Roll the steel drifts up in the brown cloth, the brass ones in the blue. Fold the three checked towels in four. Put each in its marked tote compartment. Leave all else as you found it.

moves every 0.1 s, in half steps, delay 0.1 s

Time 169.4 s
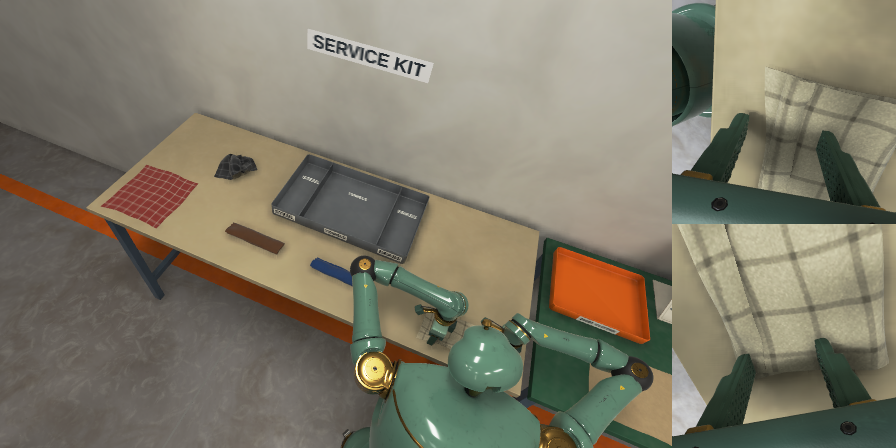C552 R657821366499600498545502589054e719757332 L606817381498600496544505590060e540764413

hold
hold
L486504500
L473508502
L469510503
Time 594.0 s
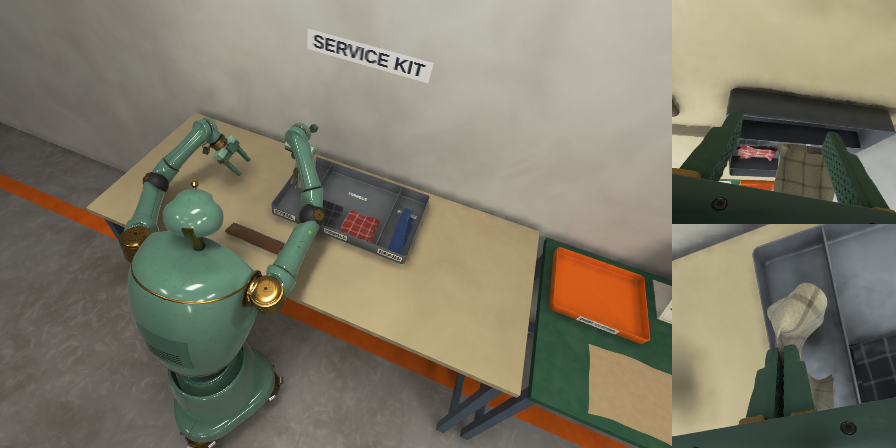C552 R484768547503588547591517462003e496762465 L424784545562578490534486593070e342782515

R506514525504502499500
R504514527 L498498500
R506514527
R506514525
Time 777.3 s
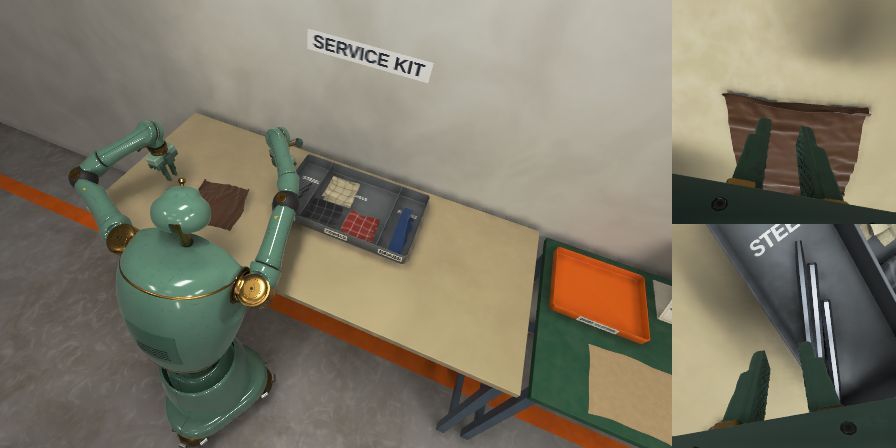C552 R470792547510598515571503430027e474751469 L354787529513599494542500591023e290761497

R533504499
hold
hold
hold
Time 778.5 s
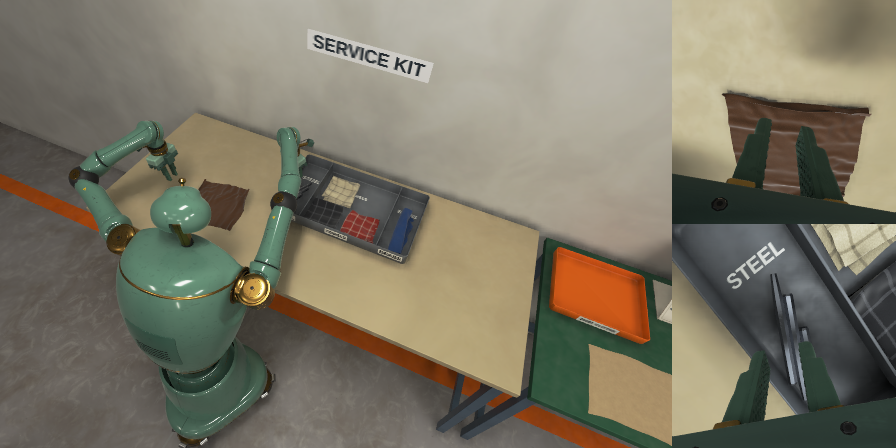C552 R479793548513598512568499427027e472754470 L354787529513599494542500591023e290761497

R532542531514504486500
R539552536517504484500
R537550536515502484500
R527544524512502486500
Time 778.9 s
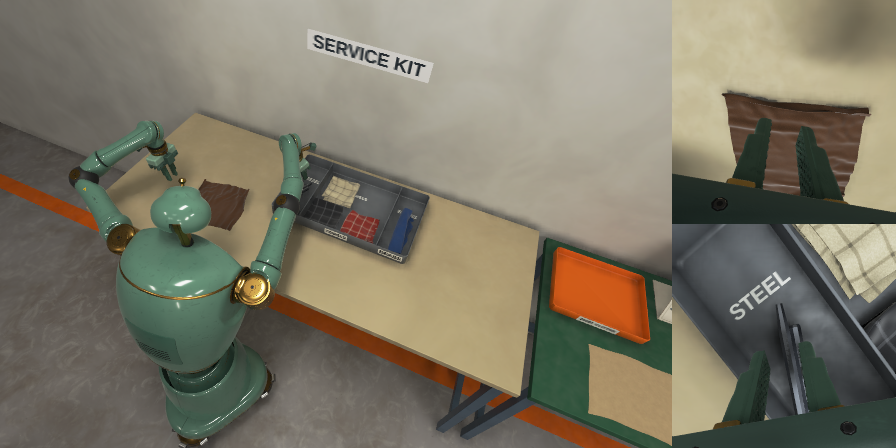C552 R486801554522595520566500425027e474757471 L354787529513599494542500591023e290761497

R518542517510502489500
R517540511507500493500
R515536508507500493500
R507522505
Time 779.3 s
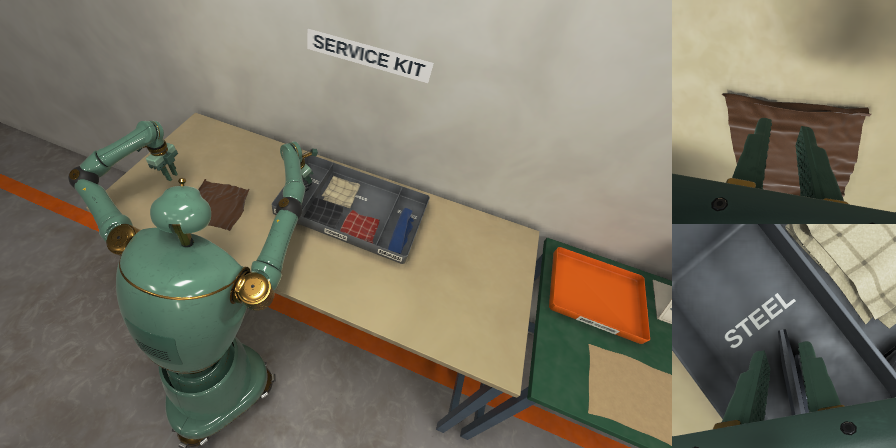C552 R490811557530592525566500425027e476762471 L354787529513599494542500591023e290761497

hold
hold
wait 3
R502498498
R503496496
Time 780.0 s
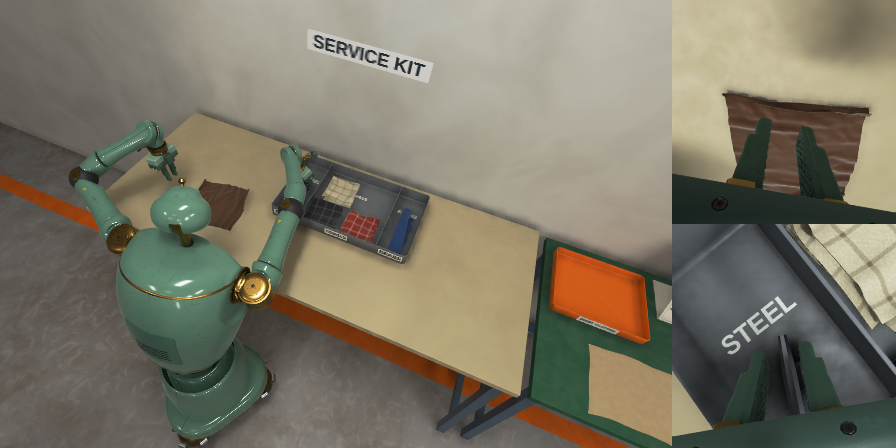C552 R490813558531591527566500424027e477763471 L354787529513599494542500591023e290761497

hold
hold
hold
R502506502500498500497
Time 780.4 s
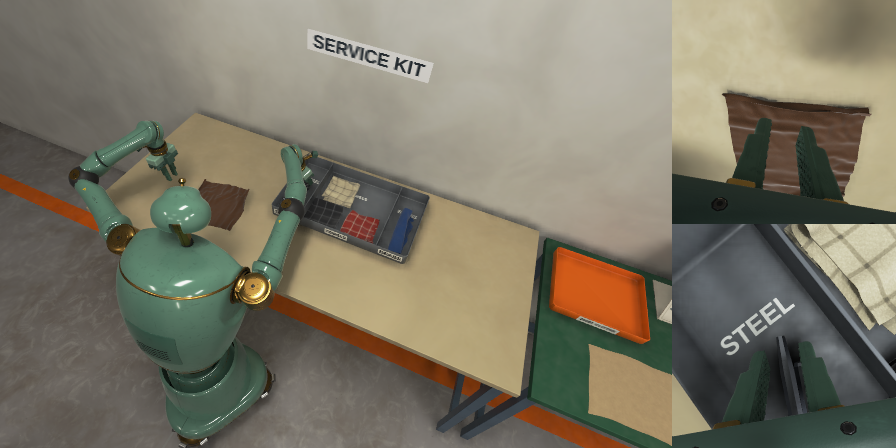C552 R491812558531591527565500424027e478763471 L354787529513599494542500591023e290761497

R505514505
R507518507
R507516507
R503514505
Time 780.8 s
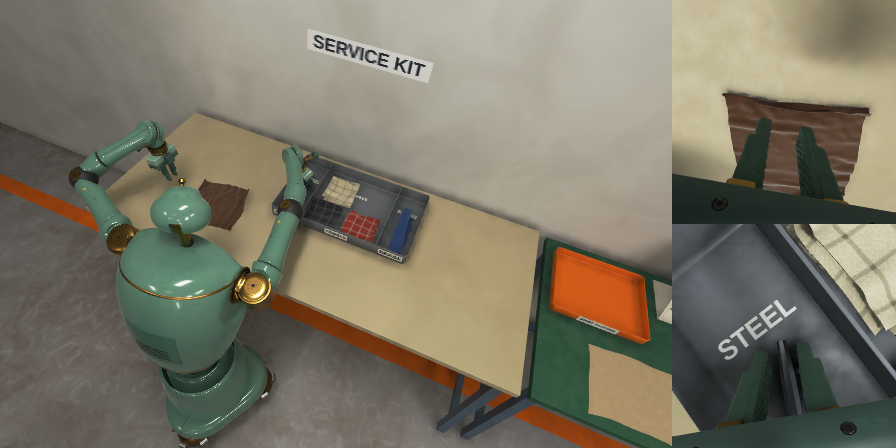C552 R492815559530591527566500425024e476765472 L354787529513599494542500591023e290761497

R500510500
R498510498500500500497
R500508498
R500504500
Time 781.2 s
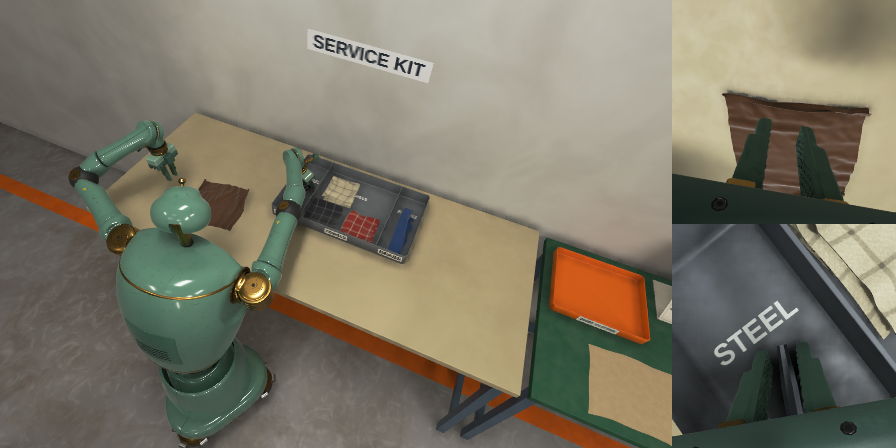C552 R492818559530591527566500425021e475768472 L354787529513599494542500591023e290761497

R500500500
hold
R500498498500500500497
hold
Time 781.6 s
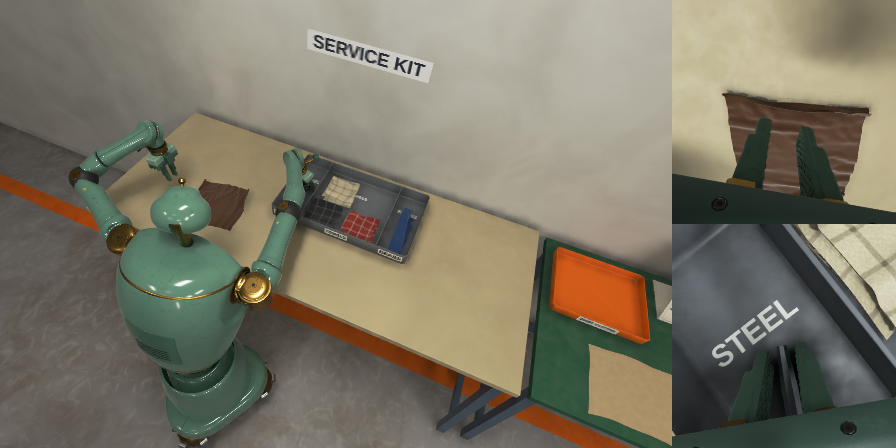C552 R492819560530591527566500425021e475768473 L354787529513599494542500591023e290761497

R500498498500500500496
hold
hold
R500498500502500500496
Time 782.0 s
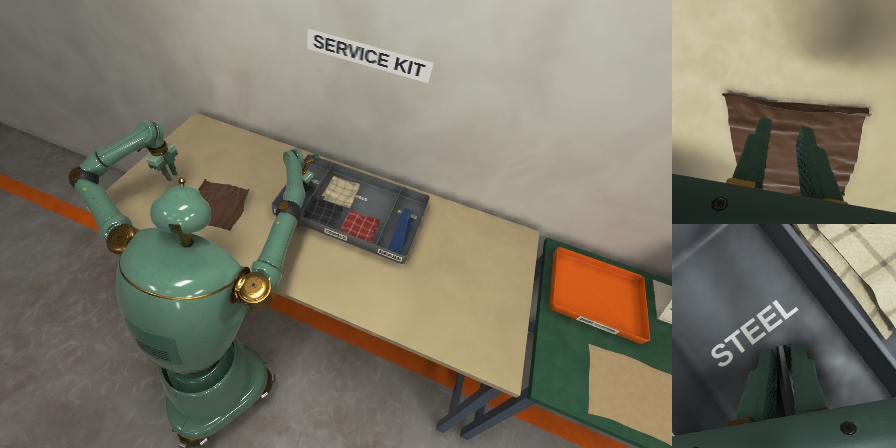C552 R492819559530592526566500425014e475768472 L354787529513599494542500591023e290761497

hold
R500498498500500500497
hold
hold
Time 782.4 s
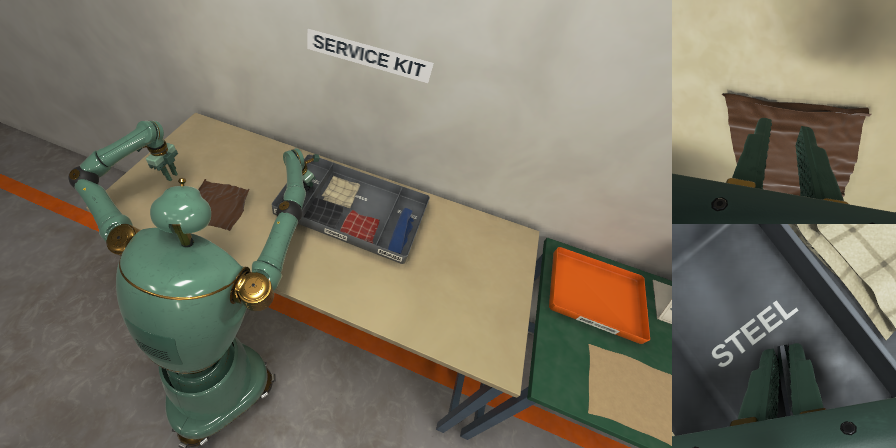C552 R492819559530591527566500425011e476768472 L354787529513599494542500591023e290761497

R498498500500500500496
hold
hold
R495498503502496500500
R489498508504490501500
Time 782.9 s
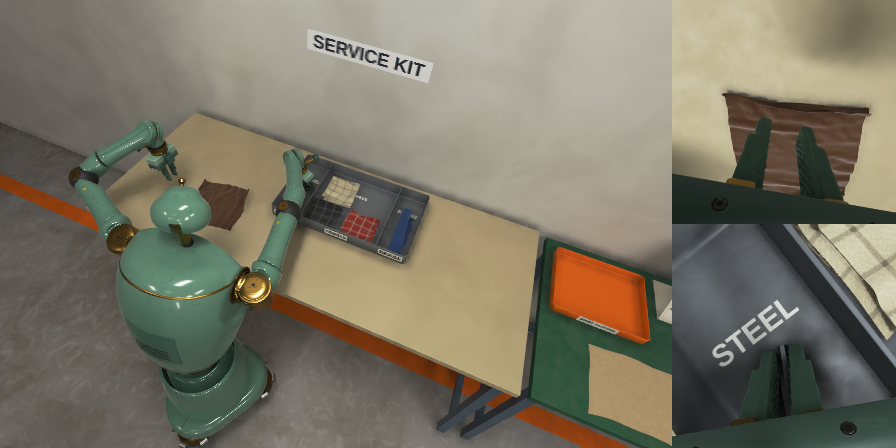C552 R492819560530591527566500425011e475768472 L354787529513599494542500591023e290761497

R486498510506488503500
R486498510506488503500
R486498512504488503500
R486498510504490503509
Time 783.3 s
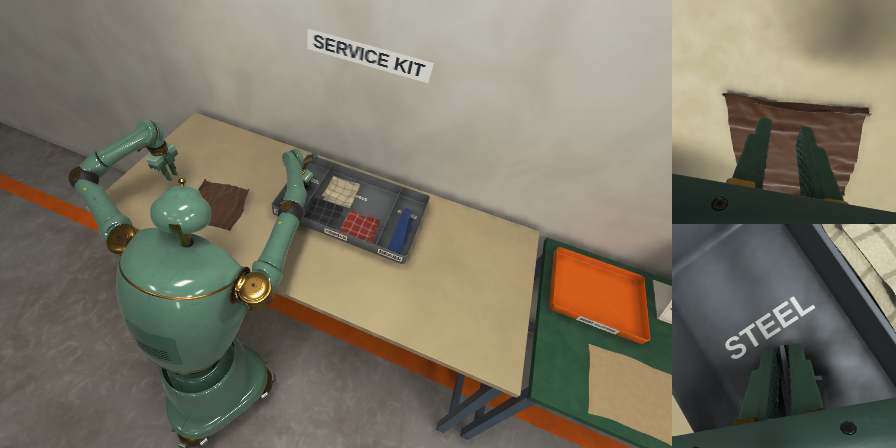C552 R490819562527591532572503431011e477768472 L354787529513599494542500591023e290761497

R491498507504494503500
R496498501502498500510
R500498498500500500504
R500498498
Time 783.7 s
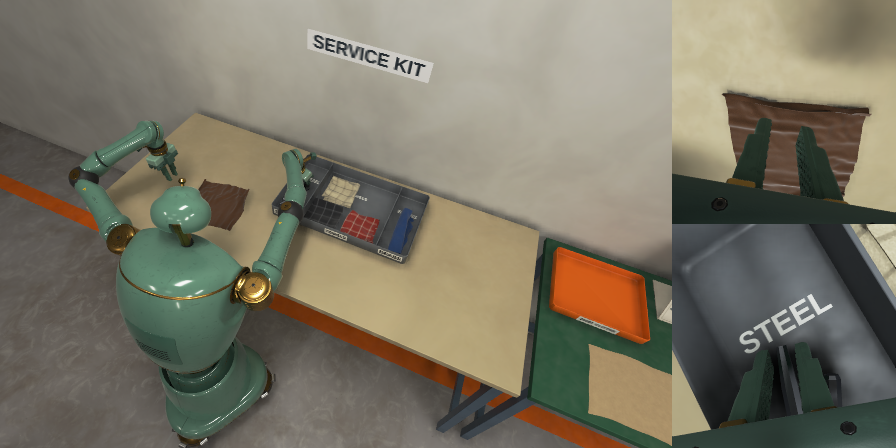C552 R488819563524590535576505435021e477768472 L354787529513599494542500591023e290761497

hold
hold
hold
hold
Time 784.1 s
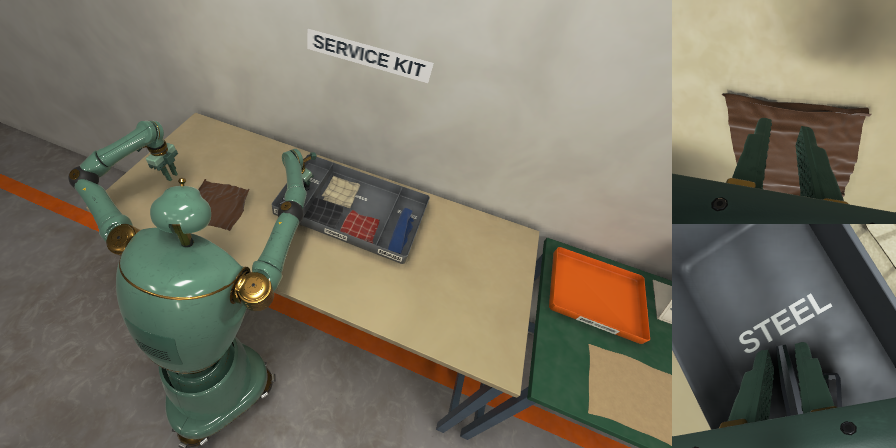C552 R488819563524591535575505435016e477768472 L354787529513599494542500591023e290761497

hold
R500498498500500500506
hold
R500498500
hold
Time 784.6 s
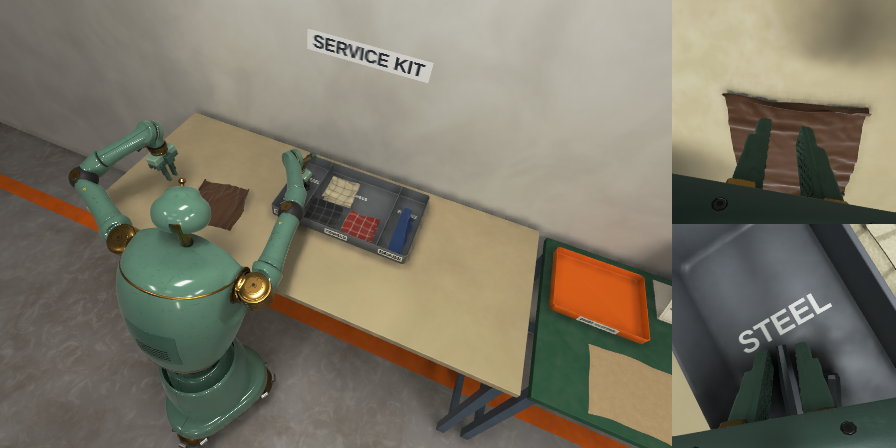C552 R488819563524591535575505435022e477768472 L354787529513599494542500591023e290761497

hold
hold
R492498489496498501500
R485500479490496500497e498488500
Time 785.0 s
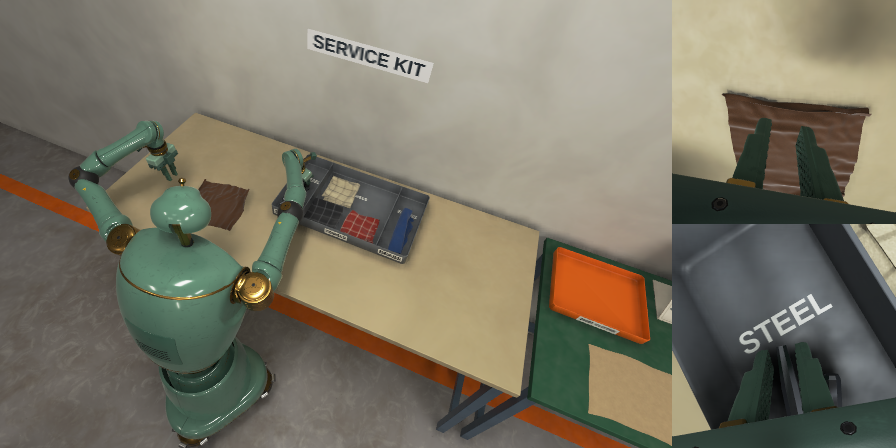C552 R488819564524591535575505435022e477768472 L354787529513599494542500591023e290761497

R483498477488496502500e494488501
R483498477486496502500
R482502475487498504500
R480502475489500508500
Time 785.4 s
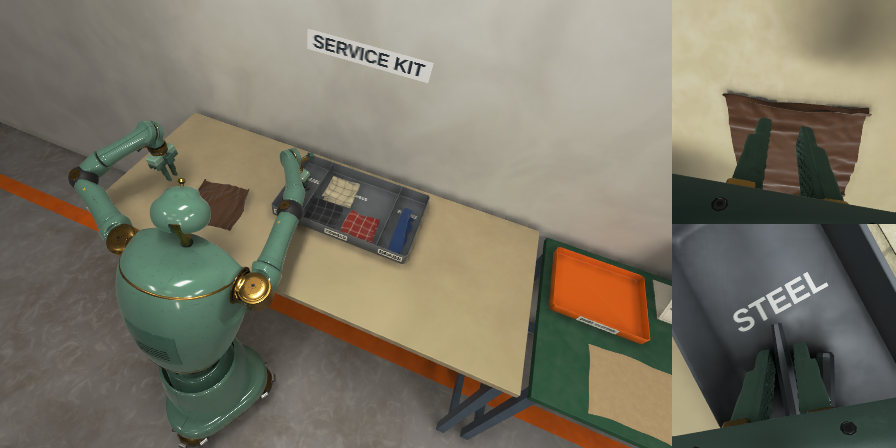C552 R484819559522594528577500437019e476766472 L354787529513599494542500591023e290761497

R480500473488500510500
R480500475489500508500
R488500484
R497500493498500502500
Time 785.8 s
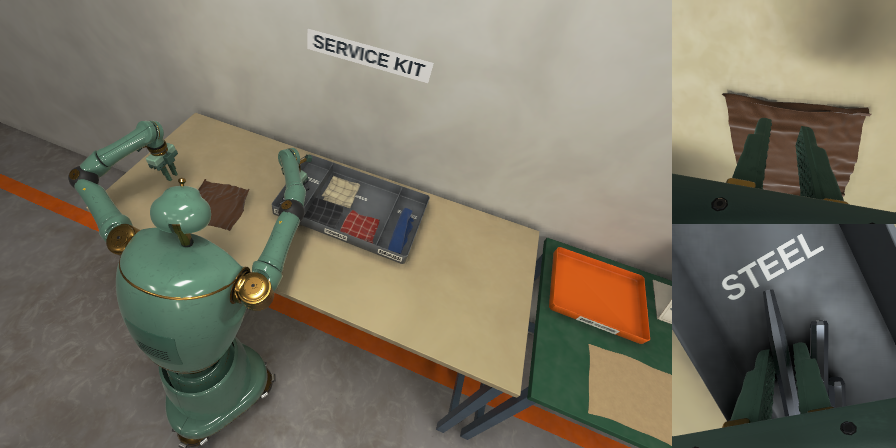C552 R480819554516597520578500437019e478765471 L354787529513599494542500591023e290761497

hold
R500498498500500500494
hold
hold
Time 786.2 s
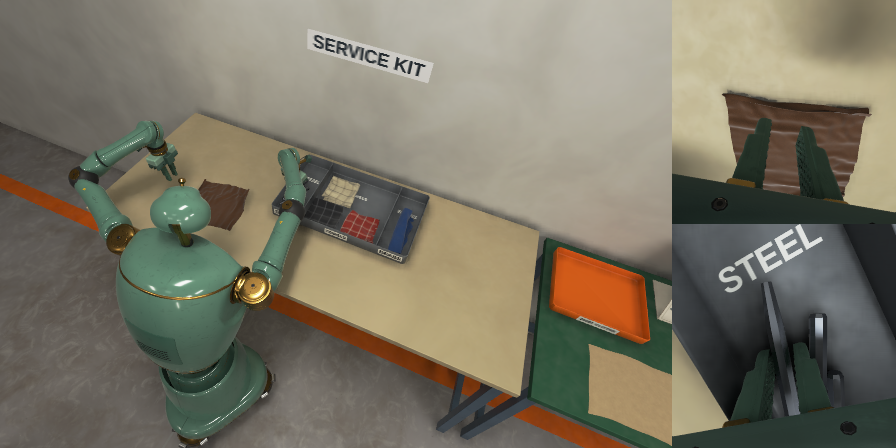C552 R480819553516597519578500437015e478765471 L354787529513599494542500591023e290761497

hold
R500498500500500500493
hold
R498498498
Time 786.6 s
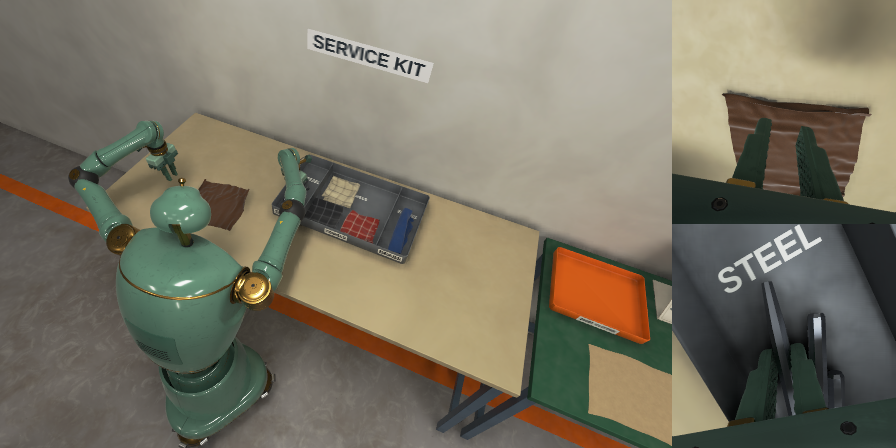C552 R480819553516597519577500437014e478765471 L354787529513599494542500591023e290761497

hold
hold
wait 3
R500490498
R502484498
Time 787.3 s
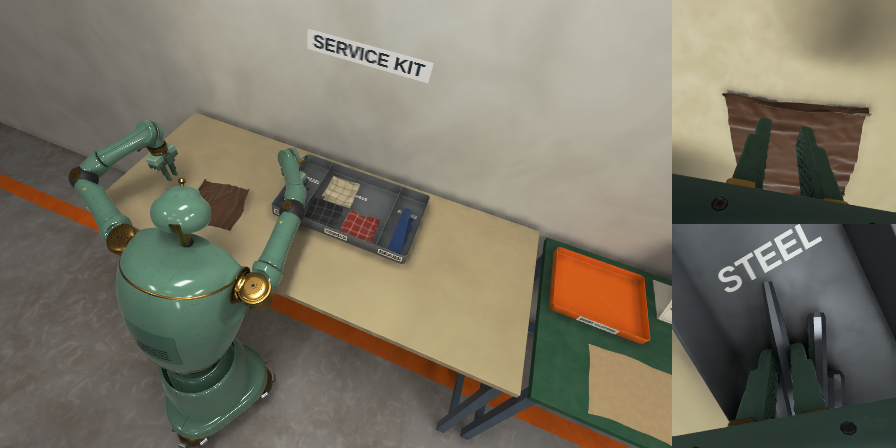C552 R480819553516597519578500437014e478765471 L354787529513599494542500591023e290761497

R502478498
R503478496
R501478496
R502480498
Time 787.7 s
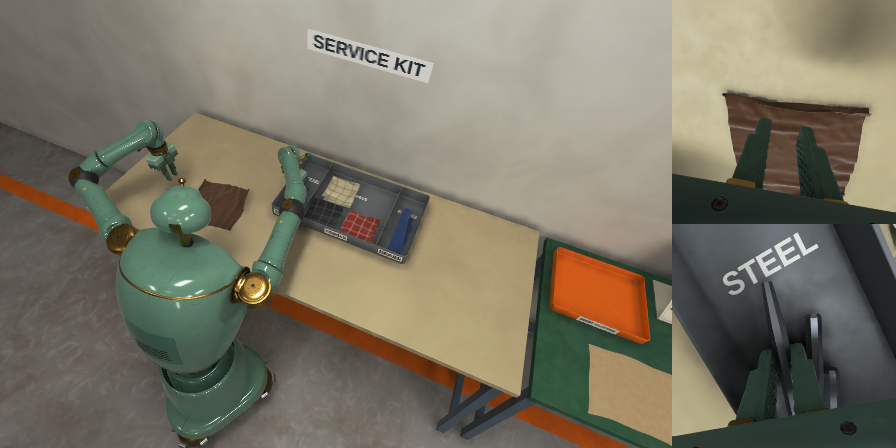C552 R480816553516597519578500437014e478763471 L354787529513599494542500591023e290761497

R502486498
hold
hold
hold
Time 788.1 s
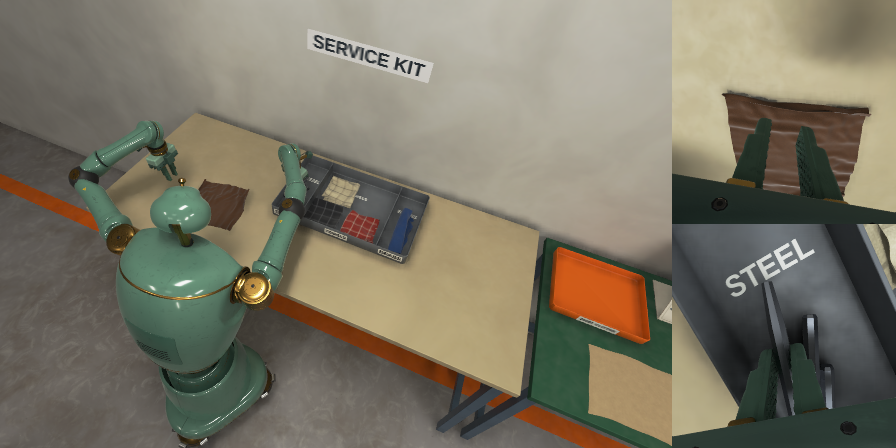C552 R480813553516597519578500437014e478762471 L354787529513599494542500591023e290761497

R497470493
R496442489
R496428485
R494436485
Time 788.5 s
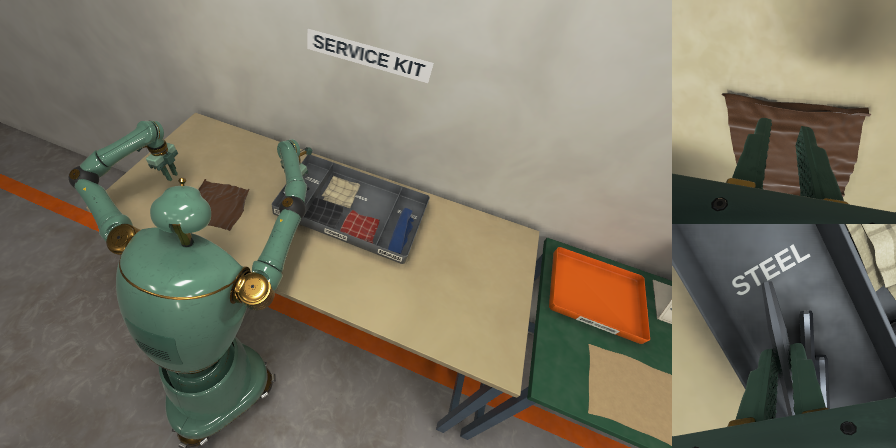C552 R480806552516597519578500437014e479759470 L354787529513599494542500591023e290761497

R478460484500488502500e510468487
R460486482498474502500
R451496480498466500500
R451498480500466500500
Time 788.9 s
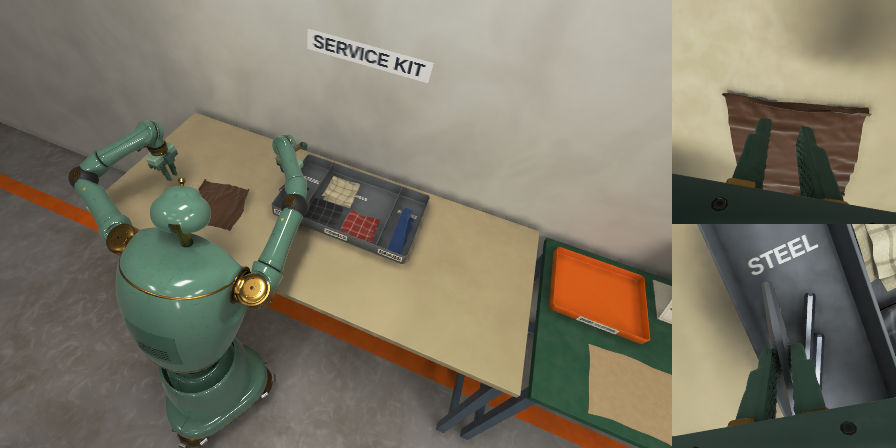C552 R474799548513597520585500447014e481753467 L354787529513599494542500591023e290761497

R451496480500468502500
R451496480500468502500
R448498482500466500500
R448498482498468500500
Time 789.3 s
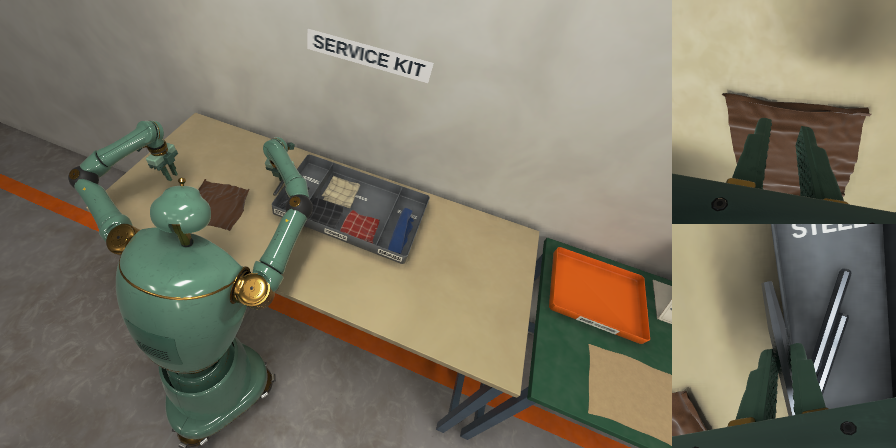C552 R463798545508597524595500470014e485751465 L354787529513599494542500591023e290761497

R450498482498468502500e498492498
R451498480500468502500e502496498
R451496480500468502500e502500498
R449496480500466500500
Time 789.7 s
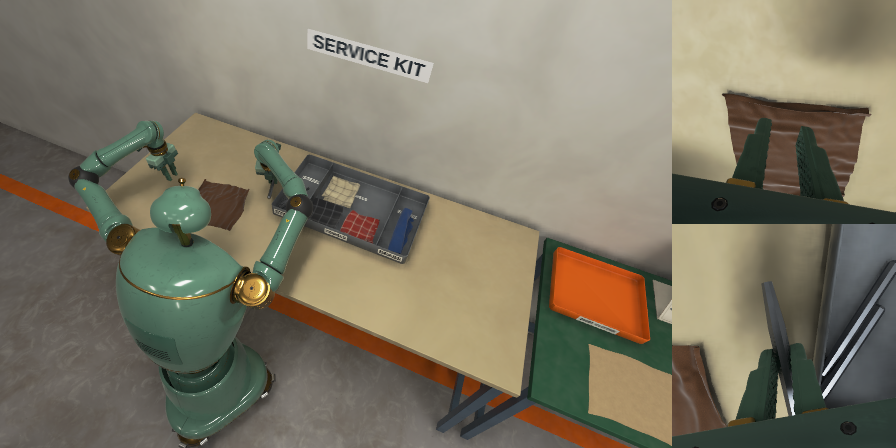C552 R452798541501597524600500495014e486751465 L354787529513599494542500591023e290761497

R449498480498466500500
R449498480498468502500
R451496480500468502500
R451496480500468500500
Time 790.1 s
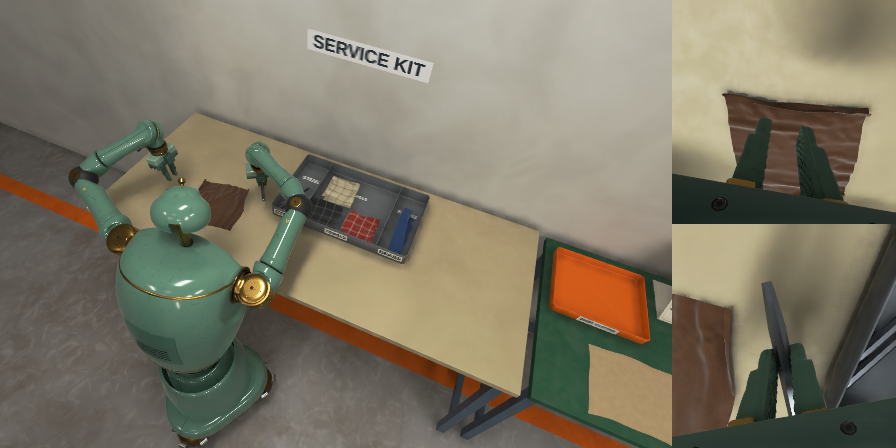C552 R441798537495597523598500520014e485752465 L354787529513599494542500591023e290761497

R449496480500468500500
R449498480500466500500
R453506478500466500500
R455514479500468502500e488512510
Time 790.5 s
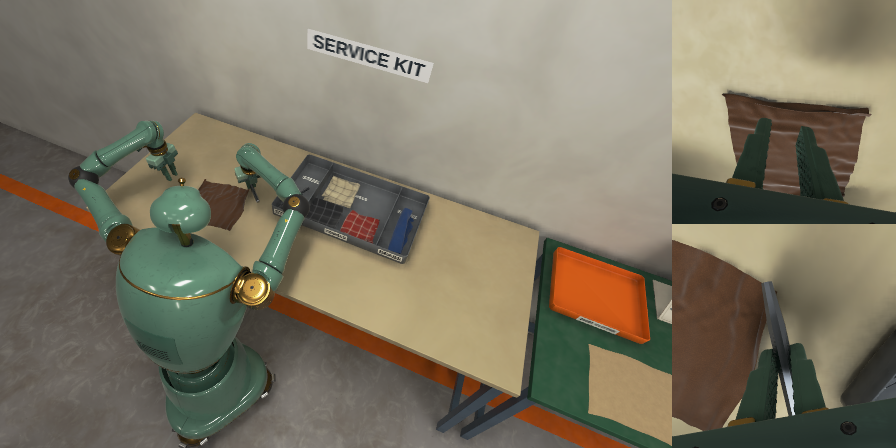C552 R430798533490597522590499544014e483753467 L354787529513599494542500591023e290761497

R454518481500468502500e489512508
R455518479498466500500
R455518479500466500500
R455518479500468500500
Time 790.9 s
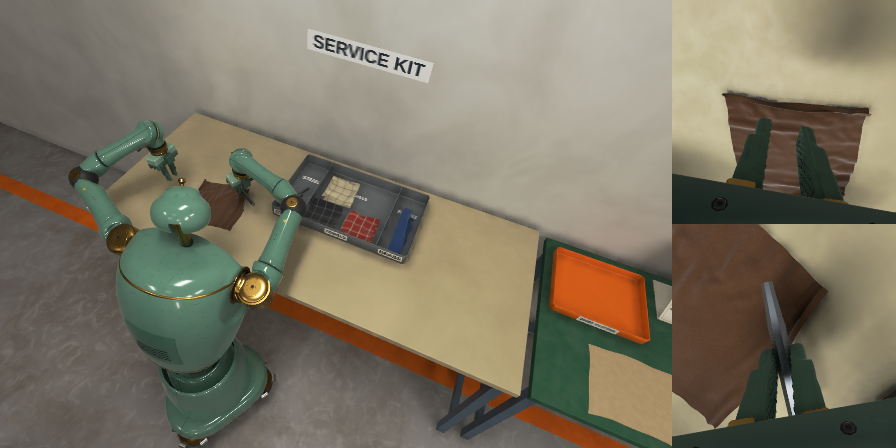C552 R420802529485597518576500565014e480756469 L354787529513599494542500591023e290761497

R455518477500468502500
R455518477500468502500
R455518479500466500500
R455516479500466500500
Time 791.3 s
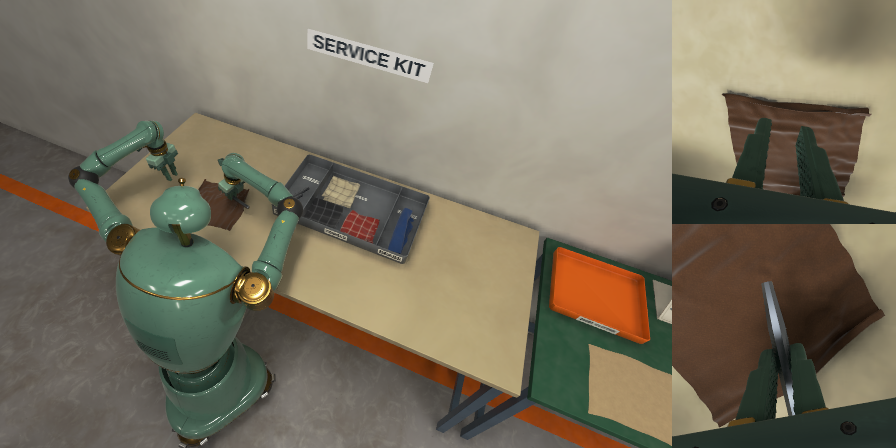C552 R410807524480597514558500582014e477761471 L354787529513599494542500591023e290761497

R455518479500468500500
R455518477500468500500
R455518477500466500500
R459516479500468500500e470514507
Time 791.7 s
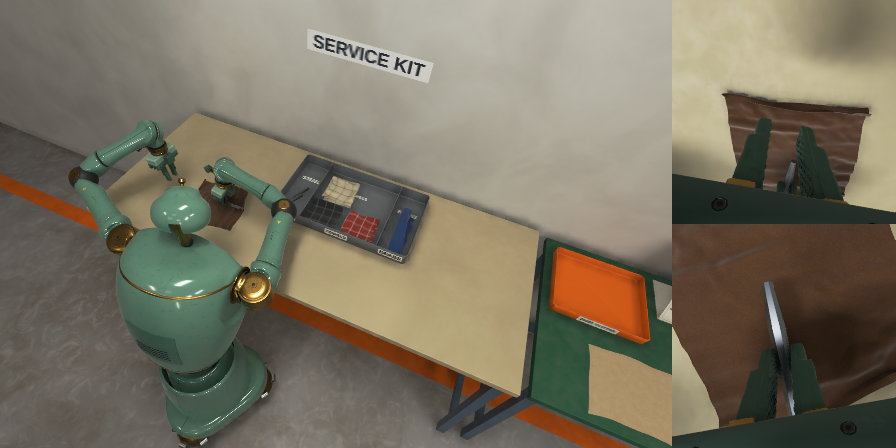C552 R400811520477597509535500594014e471766473 L354787529513599494542500591023e290761497

R476508488500482500500e483504503
hold
R500498498
R500498498
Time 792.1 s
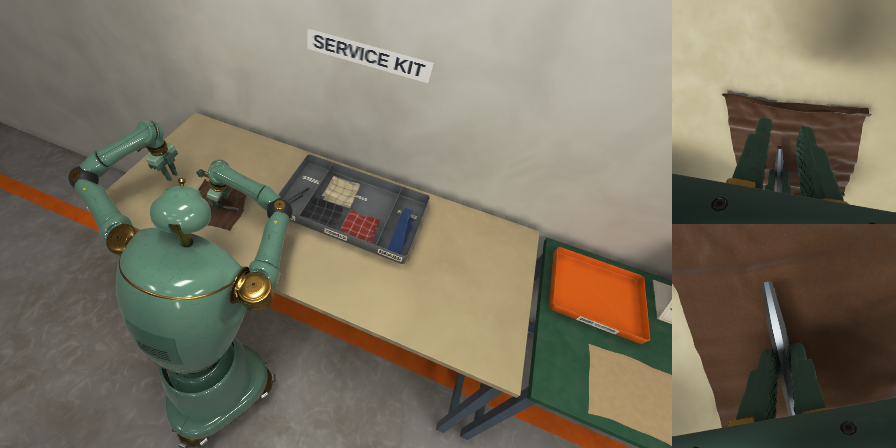C552 R395813518477597506524500597014e467768474 L354787529513599494542500591023e290761497

hold
hold
R488504502
R472510508
R464514509
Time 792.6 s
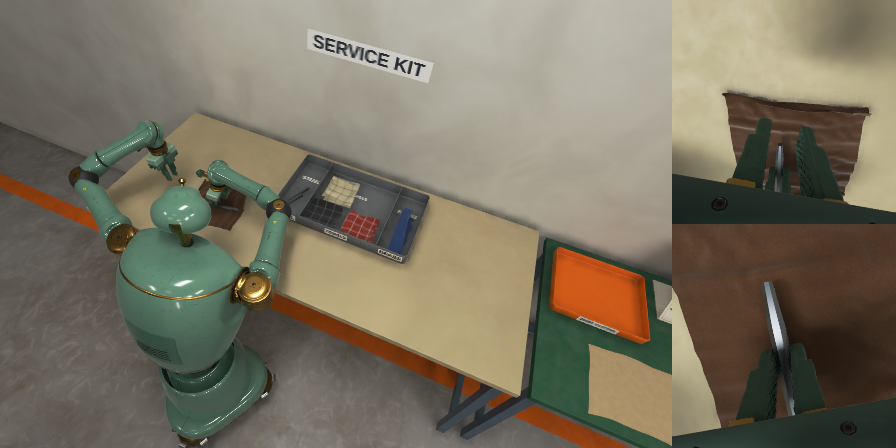C552 R394814518476597506524500597014e466769474 L354787529513599494542500591023e290761497

R468514509
R481512505
R494508501
R500508498500498500500
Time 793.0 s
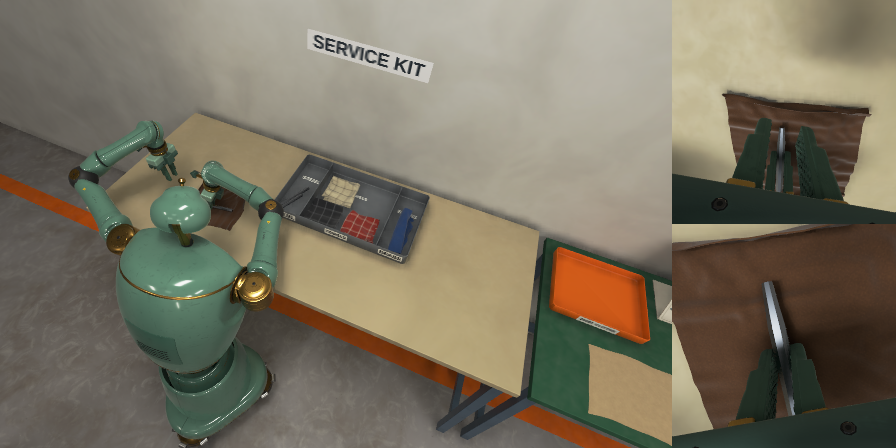C552 R388818520477597506525500597014e459771475 L354787529513599494542500591023e290761497

R500508498
R500504498
R500500498500500500510
hold
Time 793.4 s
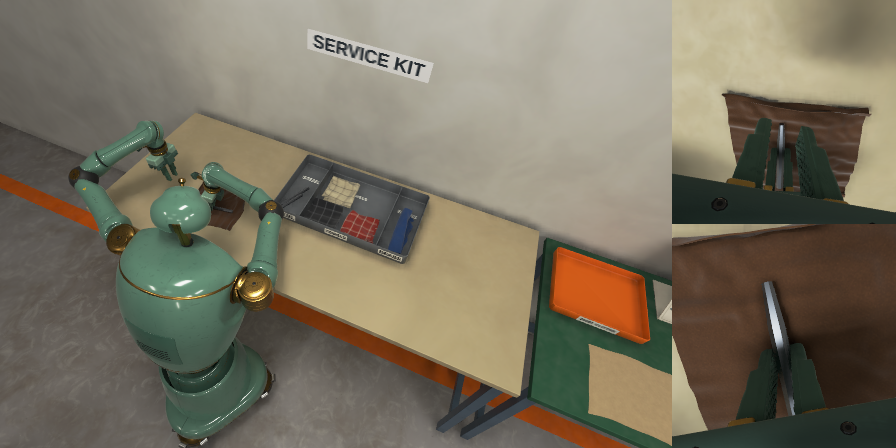C552 R388820520477597506524500597014e459772475 L354787529513599494542500591023e290761497

hold
hold
R500496498
R502478498
R507458497
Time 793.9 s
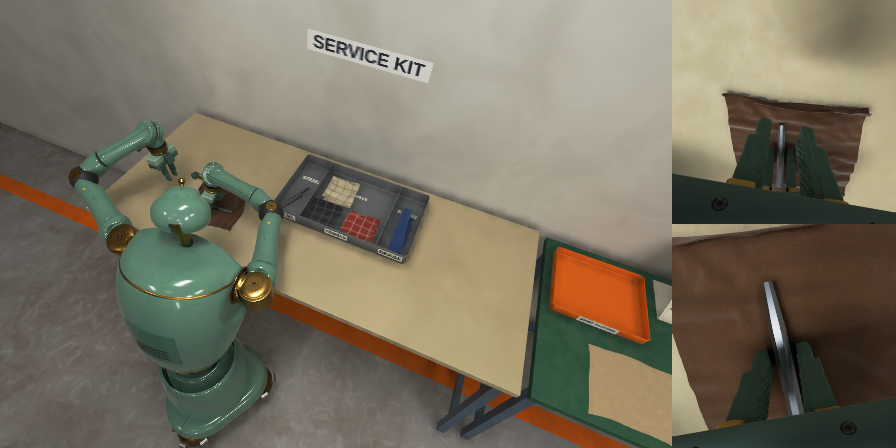C552 R388819520476597505524500597024e459772475 L354787529513599494542500591023e290761497

R511450498
R509452497
R505470497
hold
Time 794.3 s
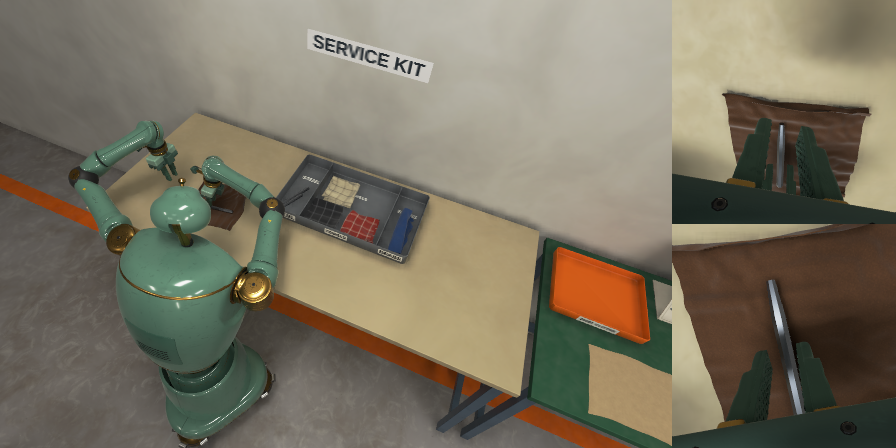C552 R390810520476597506524500597024e460767475 L354787529513599494542500591023e290761497

hold
hold
hold
R523492508500514500500e517482497
R544486515500530500500e535478493
